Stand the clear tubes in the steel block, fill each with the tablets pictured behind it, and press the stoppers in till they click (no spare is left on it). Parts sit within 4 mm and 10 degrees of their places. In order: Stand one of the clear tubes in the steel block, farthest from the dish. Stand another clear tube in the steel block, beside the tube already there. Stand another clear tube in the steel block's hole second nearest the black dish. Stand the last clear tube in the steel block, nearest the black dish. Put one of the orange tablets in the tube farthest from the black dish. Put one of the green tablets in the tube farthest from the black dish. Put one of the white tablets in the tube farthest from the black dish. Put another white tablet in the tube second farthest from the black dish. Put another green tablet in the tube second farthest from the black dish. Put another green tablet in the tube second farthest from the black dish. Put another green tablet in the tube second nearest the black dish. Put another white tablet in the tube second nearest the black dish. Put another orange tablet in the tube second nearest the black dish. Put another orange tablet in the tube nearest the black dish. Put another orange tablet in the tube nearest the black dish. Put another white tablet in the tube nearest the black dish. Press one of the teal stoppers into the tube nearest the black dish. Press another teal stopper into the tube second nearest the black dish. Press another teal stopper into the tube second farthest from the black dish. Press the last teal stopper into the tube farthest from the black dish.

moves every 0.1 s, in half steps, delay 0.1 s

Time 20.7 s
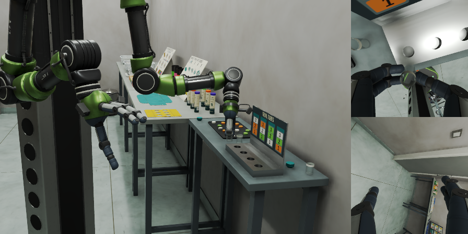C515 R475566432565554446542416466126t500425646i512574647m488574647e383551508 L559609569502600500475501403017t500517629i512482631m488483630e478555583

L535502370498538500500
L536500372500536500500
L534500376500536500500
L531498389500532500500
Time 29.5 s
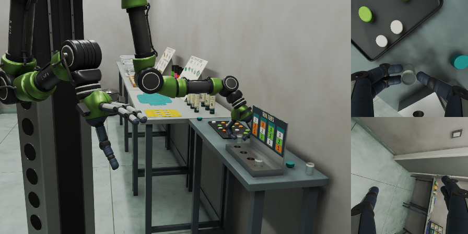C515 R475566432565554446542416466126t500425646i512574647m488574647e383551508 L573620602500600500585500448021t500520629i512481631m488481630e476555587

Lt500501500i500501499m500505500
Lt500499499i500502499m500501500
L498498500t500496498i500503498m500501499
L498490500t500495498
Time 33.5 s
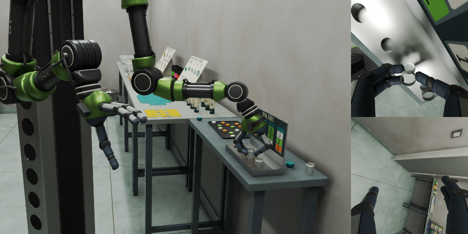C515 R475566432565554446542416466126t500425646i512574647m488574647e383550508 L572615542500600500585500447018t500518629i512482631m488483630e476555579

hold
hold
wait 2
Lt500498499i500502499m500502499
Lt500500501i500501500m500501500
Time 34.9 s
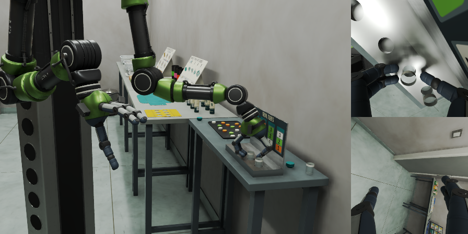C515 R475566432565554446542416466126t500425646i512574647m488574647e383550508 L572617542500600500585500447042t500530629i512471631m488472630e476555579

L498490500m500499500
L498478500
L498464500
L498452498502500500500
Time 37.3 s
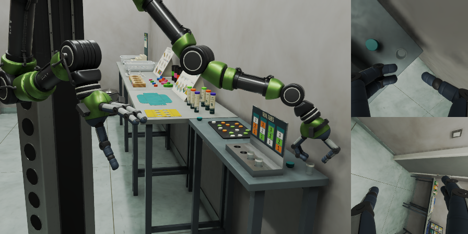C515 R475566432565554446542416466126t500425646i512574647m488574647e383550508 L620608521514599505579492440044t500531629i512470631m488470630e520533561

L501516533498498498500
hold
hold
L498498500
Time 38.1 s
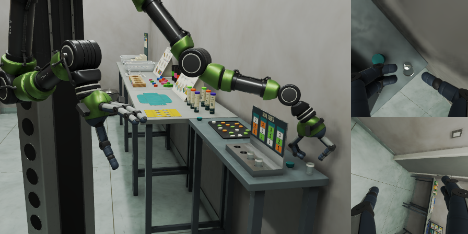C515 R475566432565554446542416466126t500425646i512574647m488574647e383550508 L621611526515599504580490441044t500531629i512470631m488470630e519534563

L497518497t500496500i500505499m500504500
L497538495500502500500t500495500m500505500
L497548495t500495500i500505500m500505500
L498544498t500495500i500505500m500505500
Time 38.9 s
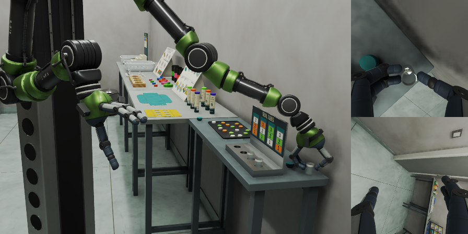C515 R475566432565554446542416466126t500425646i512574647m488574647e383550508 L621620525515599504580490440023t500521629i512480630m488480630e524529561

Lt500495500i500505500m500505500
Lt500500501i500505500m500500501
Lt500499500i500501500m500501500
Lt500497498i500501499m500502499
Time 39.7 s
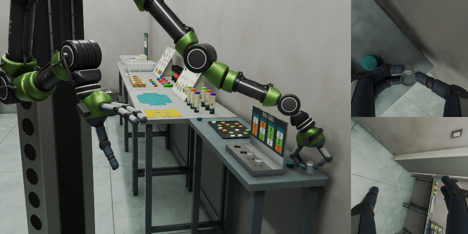C515 R475566432565554446542416466126t500425646i512574647m488574647e383550508 L620618525515599504580490440017t500517629i512483631m488482631e523531561

L476460444505504503500
L464458420509506504500t500497499
L450456402511508506500
L440454403511510506500
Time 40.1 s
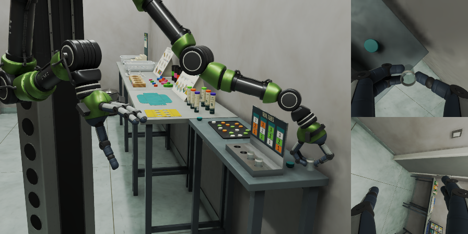C515 R475566432565554446542416466126t500425646i512574647m488574647e383550508 L615611513513599508578495437017t500517629i512483631m488482631e520532556

L422450425511510504500
L408448454511510502500
L396452502506508501500
L393460544504506499500i500503498
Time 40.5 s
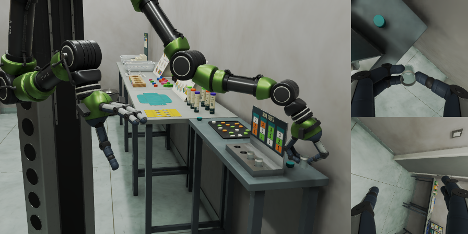C515 R475567432565554446542416466126t500425646i512574647m488574647e383550508 L602603504512598513574500433017t500517629i512483631m488482631e509539554

L397474582500500498500t500496498i500504498m500504498
L406484602498494498500
L414492613496490499500
L418496614494488501500m500505498
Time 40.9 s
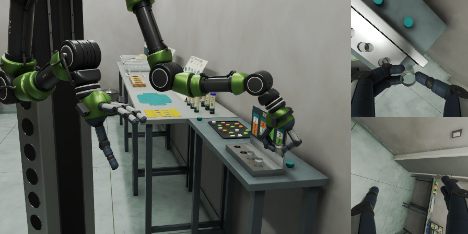C515 R475566432565554446542416466126t500425646i512574647m488574647e383550508 L585599519513598512575498434017t500517628i512483630m488482631e490550567

L418498614494488501500
L420502612492488502500
L426512610492488500500
L437524606491486498500
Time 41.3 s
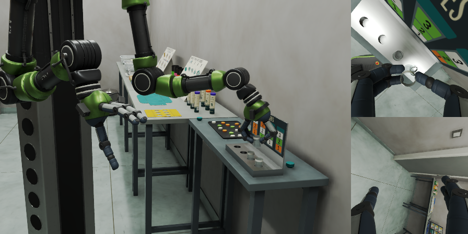C515 R475566432565554446542416466126t500425646i512574647m488574647e383550508 L572600537512599508580495440017t500517628i512483630m488482631e472555579

L455540594493486495500
L474552577495486495500
L491554551497490497500
L498546529498494498500
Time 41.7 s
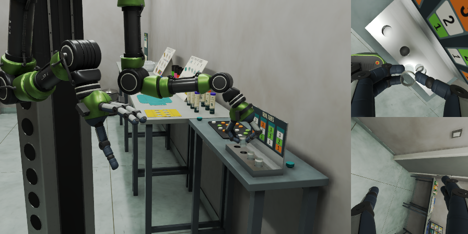C515 R475566432565554446542416466126t500425646i512574647m488574647e383551508 L566607551514599505584491446017t500517628i512483630m488482631e461556584

L503528512
Lt500496499i500505497
hold
hold
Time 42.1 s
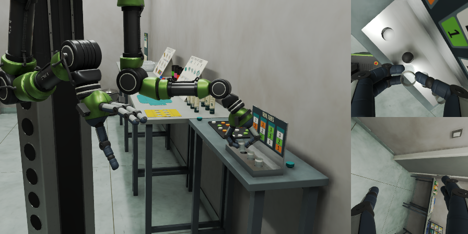C515 R475567432565554446542416466126t500425646i512574647m488574647e383551508 L567611553514599505584490447017t500517629i512483630m488483631e461556584

hold
hold
hold
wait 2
L505504515
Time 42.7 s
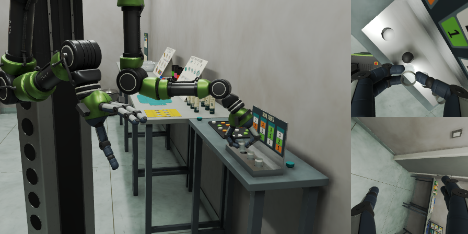C515 R475566432565554446542416466126t500425646i512574647m488574647e383551508 L567611553514599505584490447017t500517629i512483630m488483631e461556584

L510508528500498498500t500496499i500504498m500503499
L514512534t500497499i500503498
L510512527
L505514515
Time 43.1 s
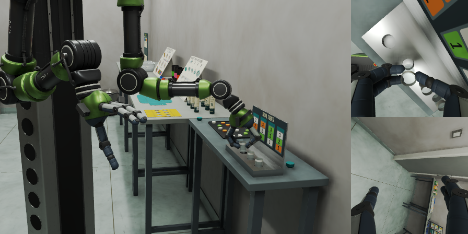C515 R475566432565554446542416466126t500425646i512574647m488574647e383551508 L569613557515599505585490448017t500517629i512483630m488483631e461556583

L501516506
L498520502
L498518500
L498514500
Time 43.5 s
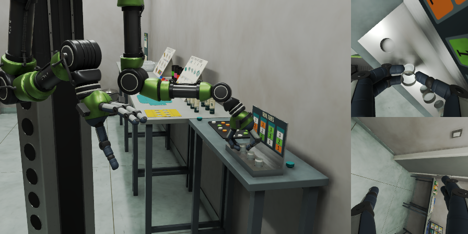C515 R475566432565554446542416466126t500425646i512574647m488574647e383551508 L569616558515599505585490448017t500518629i512483630m488483631e462556583

hold
hold
hold
Lt500498499i500502499m500501499
Lt500499500i500500501m500500501
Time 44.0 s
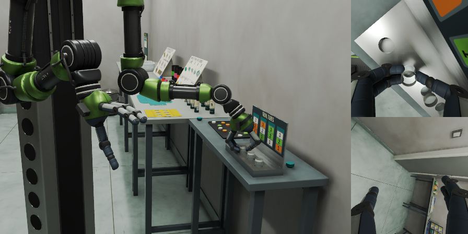C515 R475566432565554446542416466126t500425646i512574647m488574647e383551508 L569617558515599505585490448018t500518629i512483630m488483631e462556583

L498498500t500501500i500498500m500498500
Lt500503500i500497500m500497500
Lt500504500i500496500m500495500
Lt500509500i500492500m500492500
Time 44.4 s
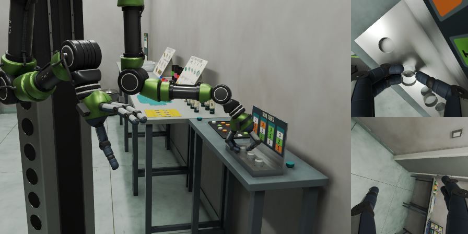C515 R475567432565554446542416466126t500425646i512574647m488574647e383551508 L569617558515599505585490448023t500521629i512480630m488480631e462556583

Lt500511500i500490500m500490500
Lt500508500
hold
Lm500497500
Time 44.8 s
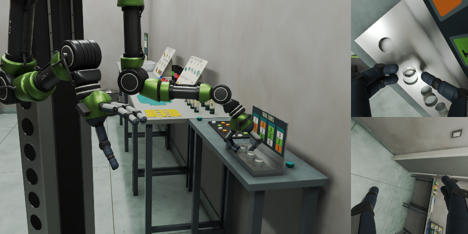C515 R475566432565554446542416466126t500425646i512574647m488574647e383551508 L569617558515599505585490448042t500531630i512471630m488471631e462556583

L498492500
L498480500
L498466502
L498456502
L494452522498504500500m500501500
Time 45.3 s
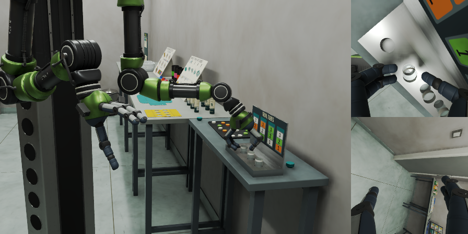C515 R475566432565554446542416466126t500425646i512574647m488574647e383551508 L569613558515599505585489448044t500531630i512470630m488470631e461556583

L490456555495510503500
L482466594491514504500
L477476620489516505500
L473486629489518505500
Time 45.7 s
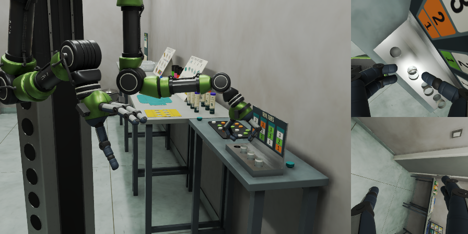C515 R475567432565554446542416466126t500425646i512574647m488574647e383551508 L567607568514599501582489444043t500531630i512470630m488470631e459556583

L469498632491516504500
L471510629491514504500
L478516624491514504500
L498516613493514506500
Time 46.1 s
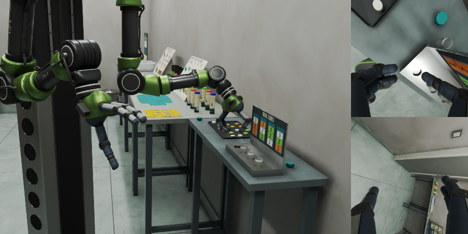C515 R475566432565554446542416466126t500425646i512574647m488574647e383551508 L562607589511599493577487437043t500531630i512470630m488470631e460556582

L527510596493516508500
L562506568496520511500
L599504532497524515500
L619508491499526516500
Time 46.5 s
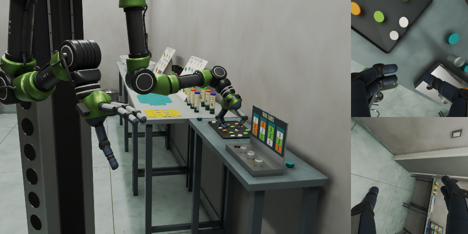C515 R475566432565554446542416466126t500425646i512574647m488574647e383551508 L568609605506599488571487430043t500531630i512470630m488470631e477554589

L624512457502526518500
L608512432505526515500
L588506417507526513500
L559496412506526509500
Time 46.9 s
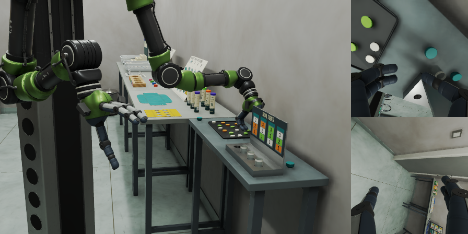C515 R475566432565554446542416466126t500425646i512574647m488574647e383551508 L588611598493599489560495420043t500531630i512470630m488470631e500547593

L526482414507524505500
L501482428504518501500
L485494450
L484506473502506498500
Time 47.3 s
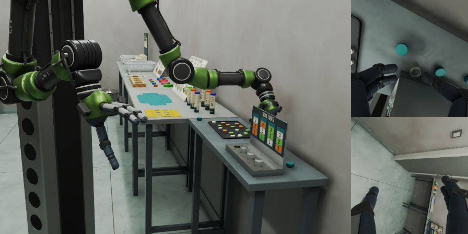C515 R475566432565554446542416466126t500425646i512574647m488574647e383550508 L593609584489599494549500413043t500531630i512470630m488470631e505546589

hold
hold
hold
hold
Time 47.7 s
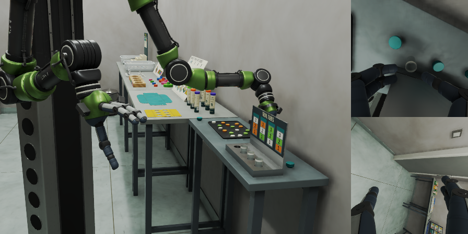C515 R475566432565554446542416466126t500425646i512574647m488574647e383550508 L591610582490599495547500412043t500531630i512470630m488470631e504546589

hold
L496498499
hold
hold
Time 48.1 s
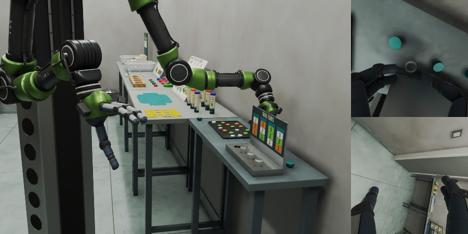C515 R475566432565554446542416466126t500425646i512574647m488574647e383550508 L591611582490599495547500412043t500531630i512470630m488470631e503546589

hold
L499518496t500496500i500504500m500504500
L501538494t500495500i500505500m500505500
L501548494t500495500m500505500
L501544496t500495500i500505500m500505500
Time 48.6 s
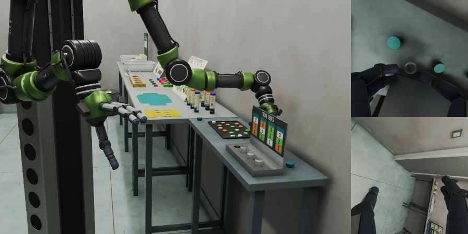C515 R475566432565554446542416466126t500425646i512574647m488574647e383550508 L591614582490599495547500412036t500527630i512474630m488474631e505546589

L500530498t500495500i500505501m500505500
L498518498t500495500i500505500m500505500
Lt500495500i500505500m500505500
Lt500495500i500505500m500505500
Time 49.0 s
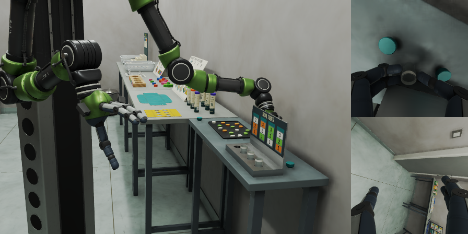C515 R475566432565554446542416466126t500425646i512574647m488574647e383550508 L592620581490599495547500412024t500521630i512479631m488480631e505545589

Lt500495500i500505500m500505500
L498498500t500499500i500501500m500505500
Lt500499499i500501499m500501499
L498496500t500496497i500502498m500502498
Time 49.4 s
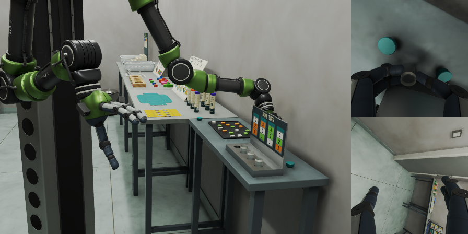C515 R475566432565554446542416466126t500425646i512574647m488574647e383550508 L592620581490599495547500412018t500519630i512482631m488484631e505545589

L498490500t500494497i500504498m500503498
L498478502498498500500t500496498i500503499m500502499
L504464507
L510450518498494500500
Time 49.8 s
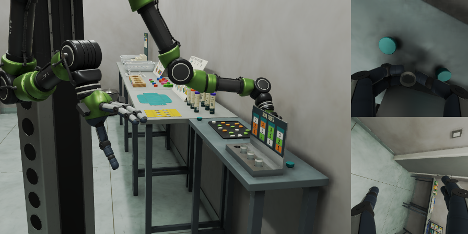C515 R475566432565554446542416466126t500425646i512574647m488574647e383550508 L592618581489599494548500412017t500517629i512482630m488483631e505546589

L514432538500490500500
L514414556498486498500
L498398564497484497500
L479390562497484495500
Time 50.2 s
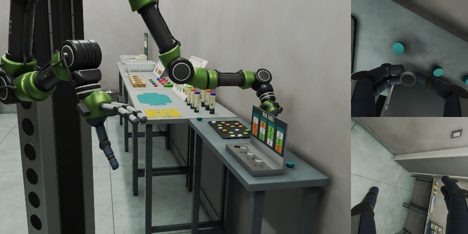C515 R475566432565554446542416466126t500425646i512574647m488574647e383550508 L594607588490599493553499415017t500517629i512482631m488483631e505545592

L454386551499484494500
L438386542498486492500t500496498i500504498m500503498
L424396529498486492500m500504498
L417410516499486494500t500495498i500505498
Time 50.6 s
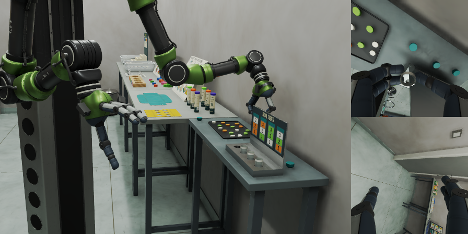C515 R475566432565554446542416466126t500425646i512574647m488574647e383550508 L587588597496599491560495420017t500517629i512482630m488483630e496549593

L410436491499484496500
L407466469500484500500
L408512442500482502500
L416550426501482504500
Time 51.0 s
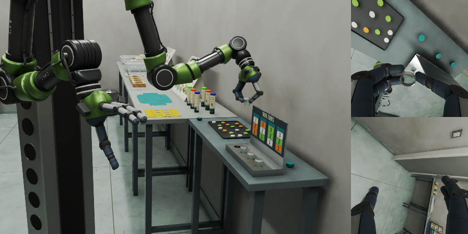C515 R475566432565554446542416466126t500425646i512574647m488574647e383551507 L573578595499599490567493426017t500517629i512482630m488483630e482554589

L430584421503480503500
L445600426502480502500
L464608430500480502500
L481606430499484504500
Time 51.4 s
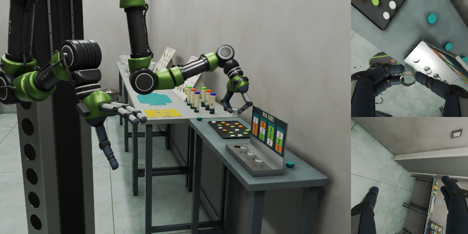C515 R475566432565554446542416466126t500425646i512574647m488574647e383551507 L562591582499600491575495434017t500517629i512482630m488483630e465556583

L496592433499488506500
L505576439500492508500
L509556455500496508500
L508540470
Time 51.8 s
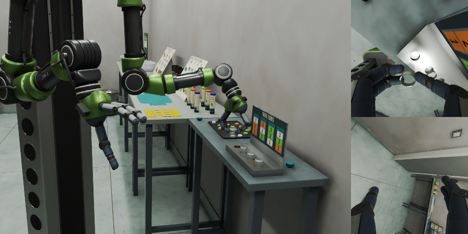C515 R475566432565554446542416466126t500425646i512574647m488574647e383551508 L561607571495599491580499440017t500517629i512482630m488483630e464556583

L503522485
hold
hold
hold
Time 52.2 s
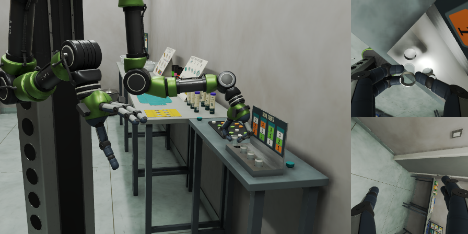C515 R475566432565554446542416466126t500425646i512574647m488574647e383551508 L562611568493599491580500440017t500517629i512482630m488483630e465556583

hold
hold
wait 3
L510504516
L519508531
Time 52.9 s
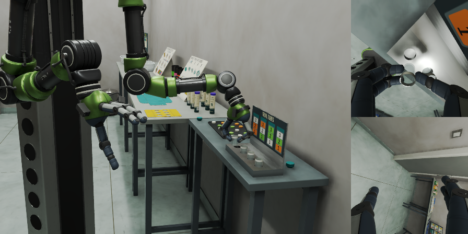C515 R475566432565554446542416466126t500425646i512574647m488574647e383551508 L562611569493599491580500440017t500517629i512482630m488483630e466556583

L522512536
L516512527
L509514514
L504516507500500500500
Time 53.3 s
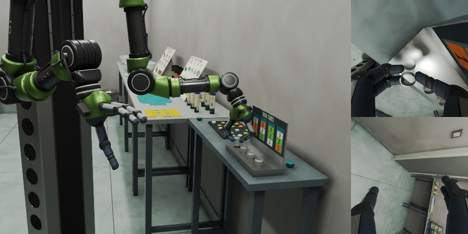C515 R475566432565554446542416466126t500425646i512574647m488574647e383551508 L566613574493599490580500440017t500517629i512482630m488483630e469555583

L498520502
L496518501
L498512498
L498506500
